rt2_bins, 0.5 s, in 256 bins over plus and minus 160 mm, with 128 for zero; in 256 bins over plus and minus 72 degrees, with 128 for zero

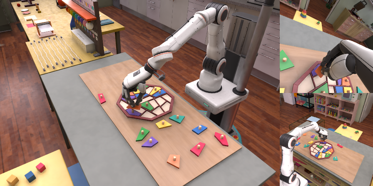R 684 49 95, 0 1 -100, 88 -47 0, 2, tips 21 54 177, 34 76 178, 9 78 178, -14 59 87, -30 57 79. Base. Camera 1097 796 797, -41 -69 -60, -85 52 -1

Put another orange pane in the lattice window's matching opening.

0 105 119 115 128 128 88 255 128 128 128 128 128 128 128 128 128 128 128 128 128 128 128 128 128 128
